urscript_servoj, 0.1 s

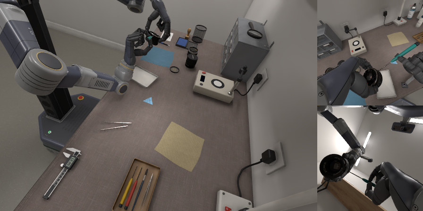R joints 25 71 -125 75 -108 -94 130, 513 9 265, 73 49 48, -64 23 74, 0, tips 18 35 107, 19 54 109, 7 45 64, -10 43 57, -22 42 52. L joints 35 68 -51 100 62 -101 55, 496 107 220, -23 -36 -91, -97 0 25, 55, tips 15 -13 124, 24 -83 125, 6 -84 125, -10 -43 55, -22 -42 51. Torso joints 540. Camera 685 -605 596, -8 65 -75, 94 30 16
servoj([0.4444, 1.2325, -2.1849, 1.3021, -1.8933, -1.6399, 2.2612]) # right
rq_move(255) # right
set_thumb([0.018, 0.035, 0.107]) # right
set_index([0.019, 0.054, 0.109]) # right
set_middle([0.007, 0.045, 0.064]) # right
set_ring([-0.010, 0.043, 0.057]) # right
set_little([-0.022, 0.042, 0.052]) # right
servoj([0.6096, 1.1807, -0.8928, 1.7431, 1.0845, -1.7561, 0.9676]) # left
rq_move(109) # left
set_thumb([0.015, -0.013, 0.124]) # left
set_index([0.024, -0.083, 0.125]) # left
set_middle([0.006, -0.084, 0.125]) # left
set_ring([-0.010, -0.043, 0.055]) # left
set_little([-0.022, -0.042, 0.051]) # left
set_torso([0.540])

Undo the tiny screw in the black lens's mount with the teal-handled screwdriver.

servoj([0.5185, 1.2399, -2.1826, 1.4741, -1.7849, -1.5118, 2.1918]) # right
set_thumb([0.018, 0.040, 0.105]) # right
set_index([0.020, 0.050, 0.106]) # right
servoj([0.6098, 1.1818, -0.8919, 1.7445, 1.0853, -1.7575, 0.9688]) # left
rq_move(150) # left
set_thumb([0.019, -0.056, 0.111]) # left
set_index([0.022, -0.062, 0.122]) # left
set_middle([0.006, -0.063, 0.120]) # left
set_ring([-0.010, -0.044, 0.055]) # left
set_little([-0.021, -0.042, 0.051]) # left
